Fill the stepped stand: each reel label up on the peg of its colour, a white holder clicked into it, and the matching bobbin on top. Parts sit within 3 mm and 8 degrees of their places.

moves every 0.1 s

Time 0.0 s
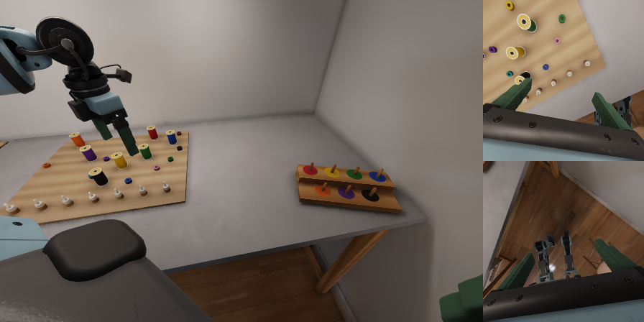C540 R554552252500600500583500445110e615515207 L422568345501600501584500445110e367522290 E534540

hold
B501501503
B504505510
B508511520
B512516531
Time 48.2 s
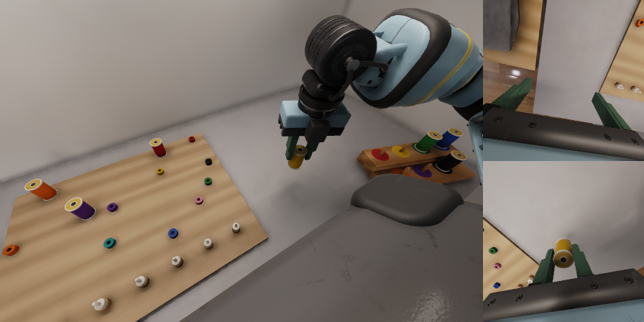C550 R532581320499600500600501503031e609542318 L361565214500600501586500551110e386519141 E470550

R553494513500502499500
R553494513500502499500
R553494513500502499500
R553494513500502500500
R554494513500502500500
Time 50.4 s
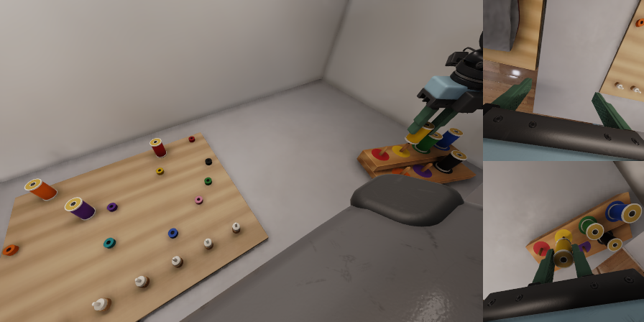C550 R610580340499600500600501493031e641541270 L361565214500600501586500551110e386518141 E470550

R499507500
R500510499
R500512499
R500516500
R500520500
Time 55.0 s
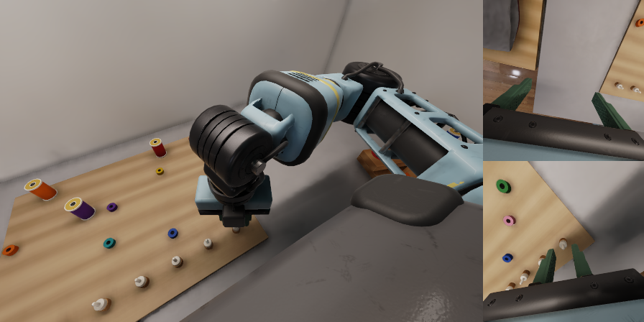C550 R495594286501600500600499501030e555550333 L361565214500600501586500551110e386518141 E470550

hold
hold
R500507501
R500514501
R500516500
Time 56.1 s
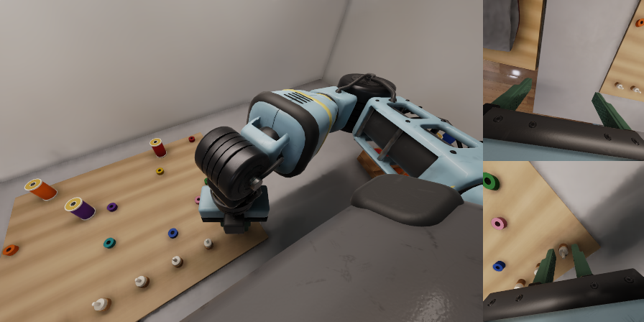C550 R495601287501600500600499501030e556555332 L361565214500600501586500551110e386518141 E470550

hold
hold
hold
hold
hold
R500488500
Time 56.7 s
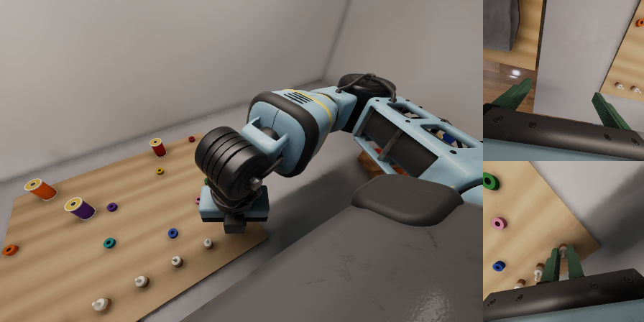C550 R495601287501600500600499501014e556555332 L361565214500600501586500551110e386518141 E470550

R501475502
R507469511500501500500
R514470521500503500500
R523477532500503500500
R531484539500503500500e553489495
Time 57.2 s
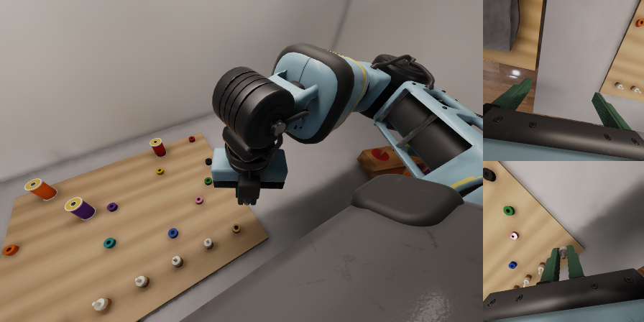C550 R502587297500600500600500498014e566547333 L361565214500600501586500551110e386518141 E470550

R538490541500504500500
R541493540501504500500
R543495537501503499500
R545495534500503499500
R547496531500503500500
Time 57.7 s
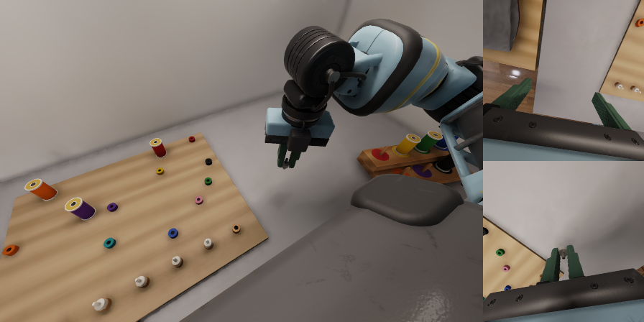C550 R525583317499600499600501492014e598546324 L361565214500600501586500551110e386519141 E470550

R549496528501504500500
R550496526501504499500
R551495523500503499500
R553496520500503500500
R554496518500504500500
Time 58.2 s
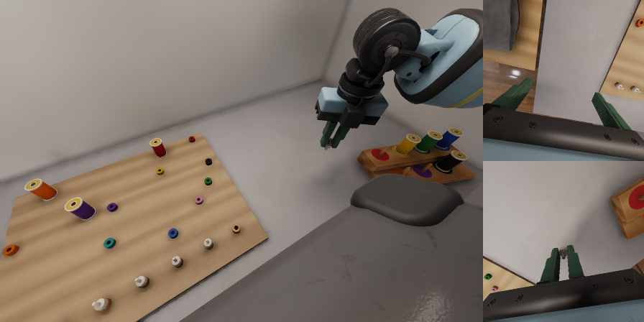C550 R553581330499600500599501485014e622544306 L361565214500600501586500551110e386519141 E470550

R554496515500503499500
R555495512501503499500
R555495510501504500500e523496462
R556495507500504500500e519499463
R556495505500503500500e516499464
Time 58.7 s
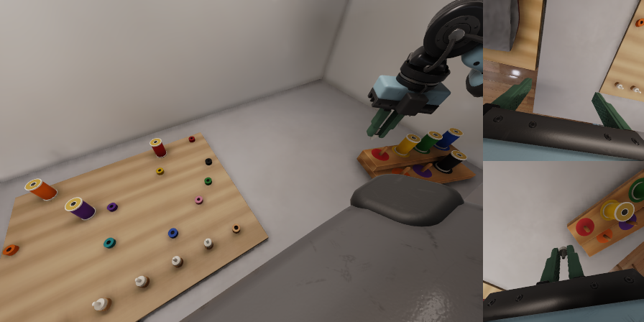C550 R583578336498600500598502479014e636541285 L361565214500600501586500551110e386519141 E470550

R556495503500503499500e514498465
R556494500500503499500e511497467
R556494498500503499500e509498469
R556494496500504499500e507491469
R556494494500504500500e505484469
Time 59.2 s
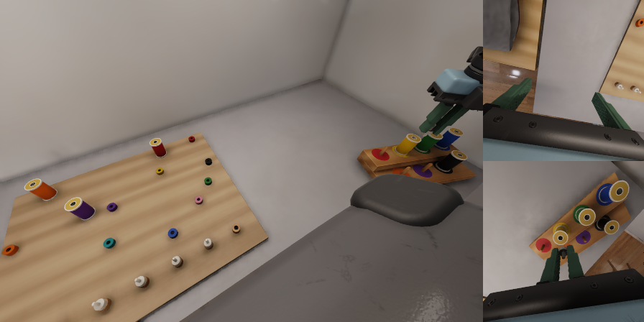C550 R613575335498600500596502473014e642539267 L361565214500600501586500551110e386518141 E470550

R555494491500503500500e503483471
R553497489500503499500
R545508488500503499500
R534519489500503500500
R519522493
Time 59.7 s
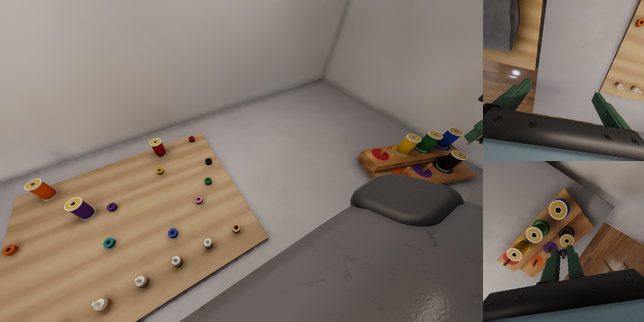C550 R636579330498600500594502467014e643534254 L361565214500600501586500551110e386518141 E470550

R507519497
R501511500
R500505500
R500501500500501500500
hold
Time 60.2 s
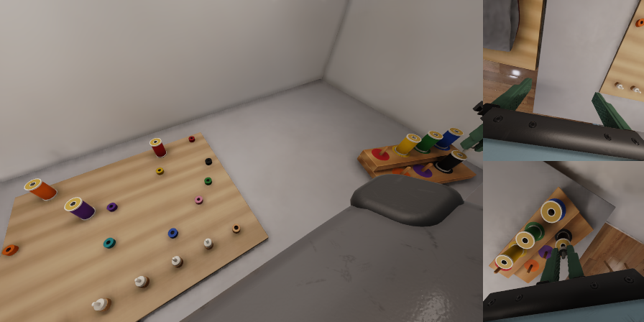C550 R637584330498600501594502467014e643534252 L361565214500600501586500551110e386518141 E470550

hold
hold
R499502500
R499504500
R499505500
R499506500
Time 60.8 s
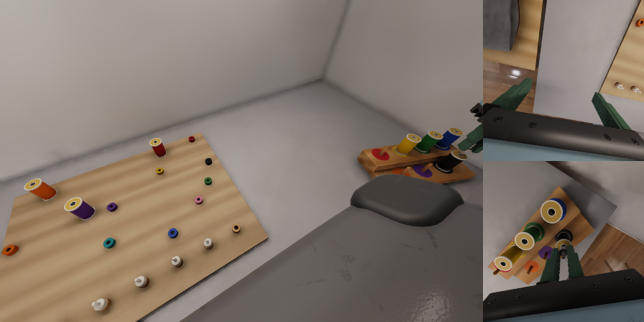C550 R637585330498600501594502466014e643534252 L361565214500600501586500551110e386518141 E470550

R499506500
R500505499
R500505499e501505499
R500506500
R500507501
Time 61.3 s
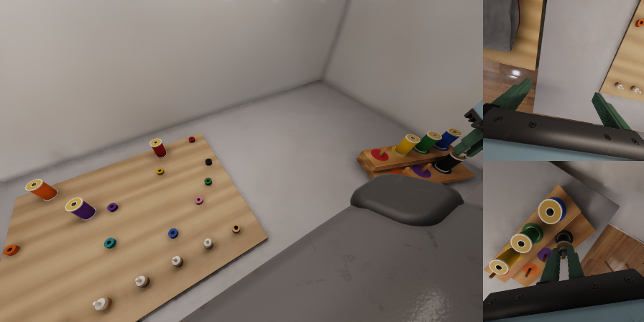C550 R637588330498600501594502466014e643536252 L361566214500600501586500551110e386519141 E470550

R499507500
R499507500
R500507500
R500508500
R500510500
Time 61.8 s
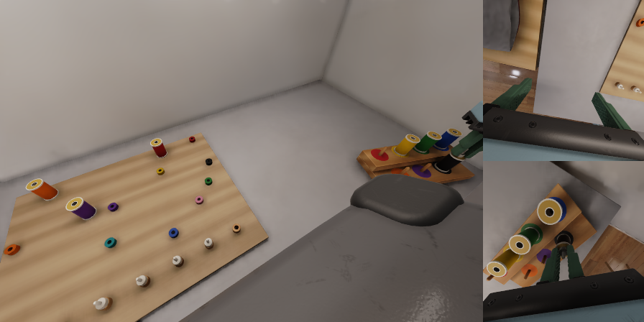C550 R637590330499600501594502466014e644536252 L361566214500600501586500551110e387519141 E470550

R500501501
hold
R500501500
hold
hold
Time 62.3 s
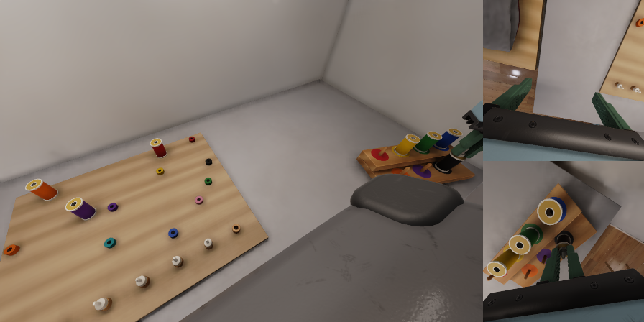C550 R637589330498600501594502466014e643536252 L361566214500600501586500551110e386519141 E470550

hold
R500501500500500500516
hold
R500500500
hold
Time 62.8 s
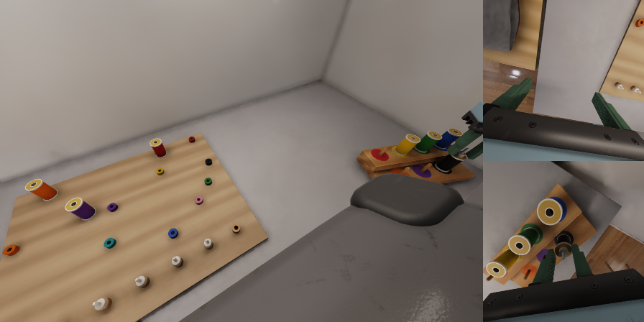C550 R637590330498600501594502466030e643536252 L361565214500600501586500551110e386519141 E470550

R500497500
R500487500
R499475500
R496463501500499500500e499495506
R489457503
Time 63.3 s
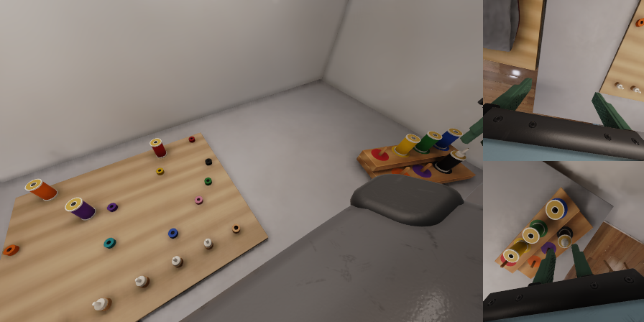C550 R636577330498600501595502467030e643534253 L361565214500600501586500551110e386518141 E470550

R477463505500497500500e498487510
R464475506500496500500e497486515
R454491506499495500500e498495517
R448503506500495500500e498502520
R446507505500496500500e498504521
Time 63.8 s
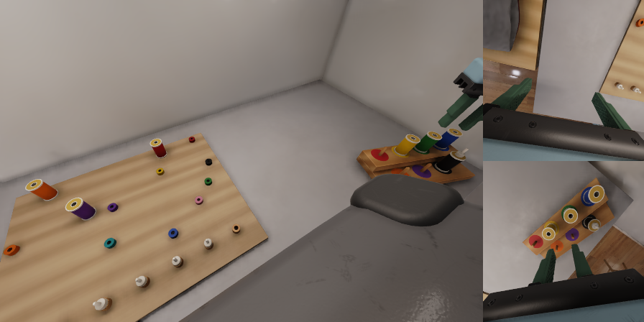C550 R613570333499600501597501475030e642530261 L361566214500600501586500551110e386519141 E470550

R446508503500496500500e497505524
R446508501500495500500e495506528
R446507500500495501500e493507531
R446507499500496501500e491508534
R446507498500496500500e488512539
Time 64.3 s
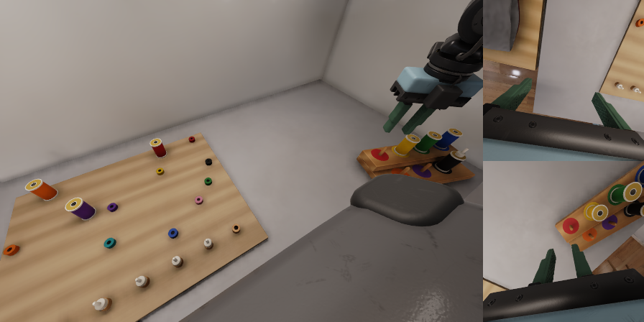C550 R584573333499600500598501483030e639534277 L361565214500600501586500551110e386519141 E470550

R446506496500495500500
R446506494500495501500
R446506491500496501500
R446506489500496501500
R447505488500495500500
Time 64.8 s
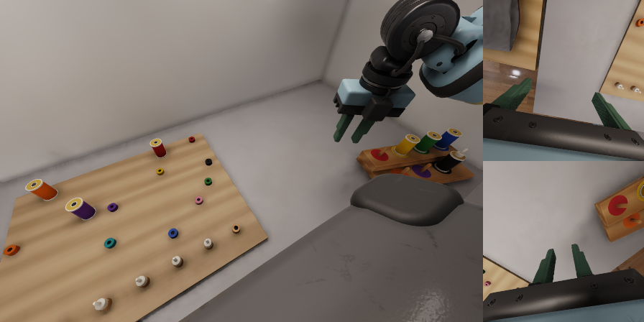C550 R555576328499600500600501491030e627543300 L361566214500600501586500551110e386519141 E470550

R448505486500495500500e462516543
R448505483500496501500
R449505481500496501500
R450505478499495500500e453503533
R451505477499495500500e452495529
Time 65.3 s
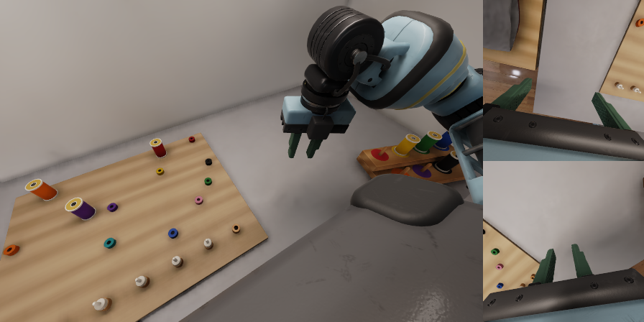C550 R527579317500600500600500500030e603549321 L361565214500600501586500551110e386519141 E470550

R452505474500496500500e452489525
R453506472500496501500e450490521
R455505470500495501500e449487517
R456506468499495500500e445492514
R457506466499495500500e442497510
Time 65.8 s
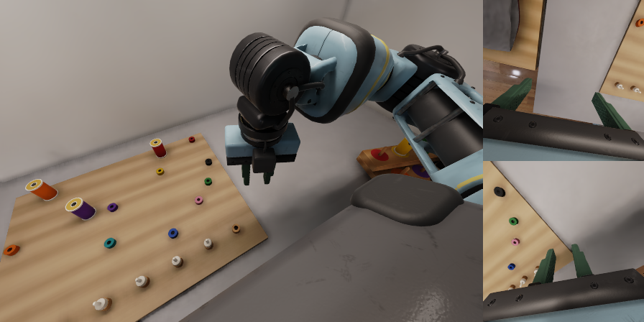C550 R503582301501600500600499508030e575544332 L361566214500600501586500551110e386519141 E470550

R459507465499495501500e442502505
R461508463500496501500e442503501
R463511463500496500500e442503496
R467516465500495500500e450505494
R473520470499496501500
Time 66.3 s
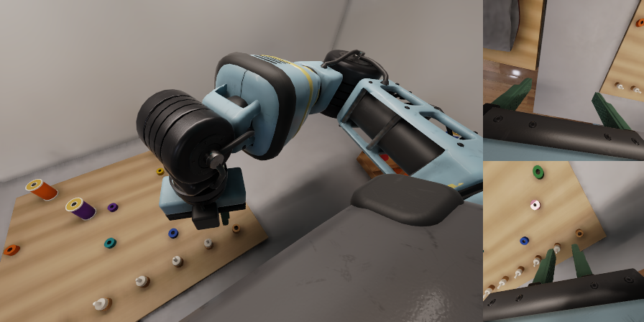C550 R484589282501600501599499517030e544545332 L361566214500600501586500551110e386519141 E470550

R485520481499497501500
R494516491
R498509497
R499503499
hold
hold
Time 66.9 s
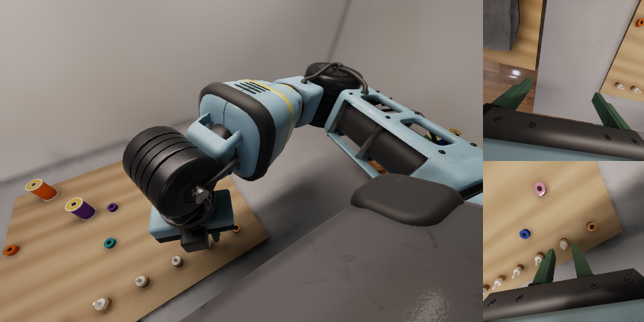C550 R480594278500600500598500519030e537549330 L361566214500600501586500551110e386519141 E470550

R500502500
R501508500
R501514500
R500516500
R500514500
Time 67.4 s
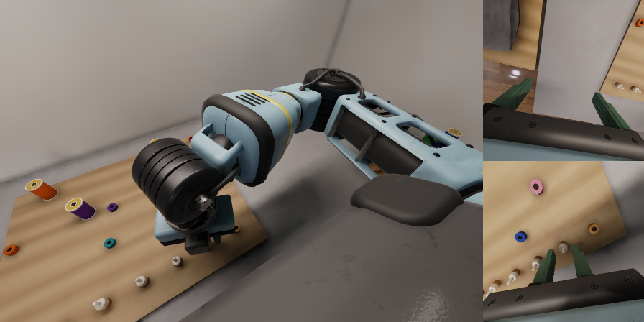C550 R480599278500600500598500519030e538552330 L361566214500600501586500551110e386519141 E470550

R500510500
R500505500
hold
hold
R500500500500500500470
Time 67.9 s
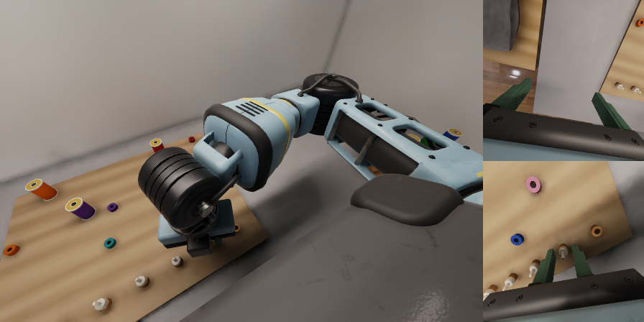C550 R480602278500600500598500519030e538554330 L361566214500600501586500551110e386519141 E470550

hold
hold
hold
hold
hold
R500488500
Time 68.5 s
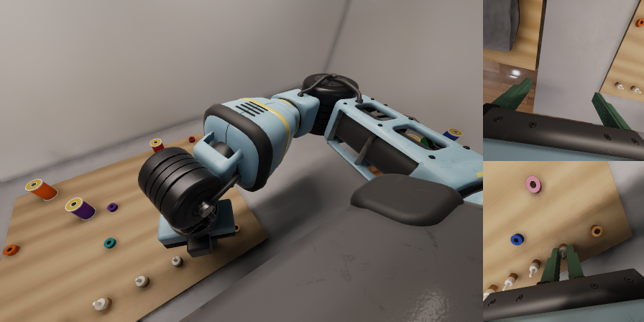C550 R481602278500600500598500519014e538554330 L361566214500600501586500551110e386519141 E470550

R501475502
R507469508500503500500
R516471517500506500500
R526477528500508500500
R534485535500508499500
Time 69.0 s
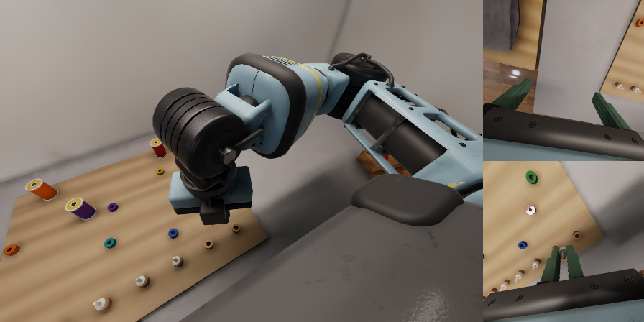C550 R489587287500600500600500510014e548546332 L361566214500600501586500551110e386519141 E470550

R538490537500509499500e558493504
R540493536500509500500
R541495535501509500500
R542496535501509499500
R543496533500508499500
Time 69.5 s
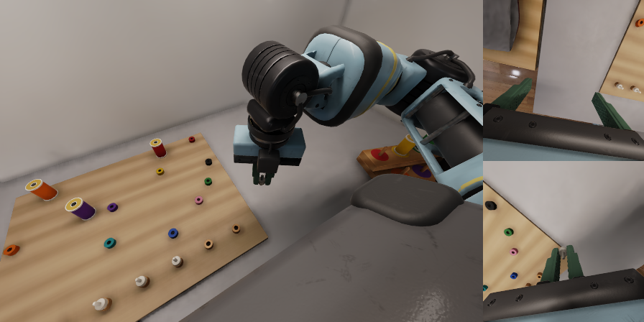C550 R511584307500600500600500493014e580545331 L361566214500600501586500551110e386519141 E470550

R544496532500508500500
R545496530500509500500e554495476
R546496528500509499500
R547496526501509499500
R548497525501509500500
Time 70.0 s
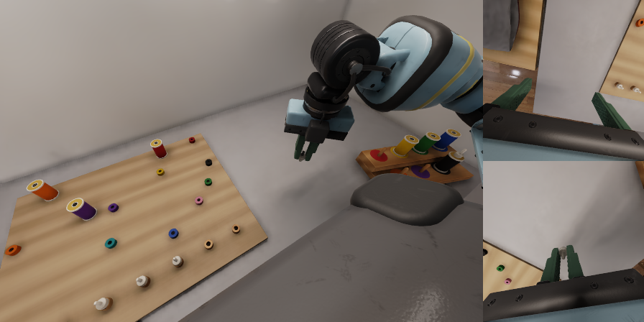C550 R535583322500600500597500477014e609545318 L361566214500600501586500551110e386519141 E470550

R549496523500509500500
R550496521500509499500
R551496519500509499500
R551496518500509500500
R551496516500509500500e526498465
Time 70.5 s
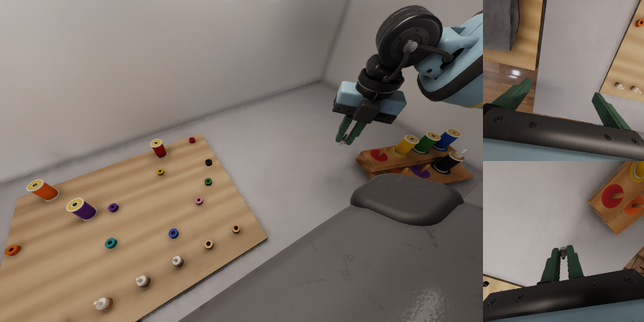C550 R563580333499600499592501461014e628542299 L361566214500600501586500551110e386519141 E470550

R552496514501509499500e521499467
R552495513500509499500e517499470
R552495512500509500500e515500471
R553496511500508500500
R554495510500508499500
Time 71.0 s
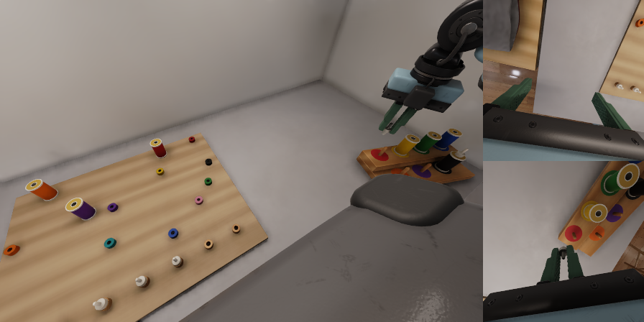C550 R591577340498600500584501446014e637541282 L361566214500600501586500551110e386519141 E470550

R553494508500509499500
R553494508500509499500
R553495507500509499500
R554494507501509500500
R554494506501509500500e503490487
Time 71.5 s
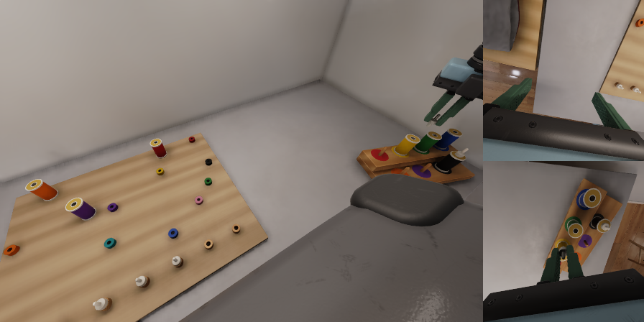C550 R620574344498600500574502433014e641540272 L361566214500600501586500551110e386519141 E470550

R553495505500509499500e501487492
R549500504500509499500
R543506503500508499500
R529511502500506500500
R514513501
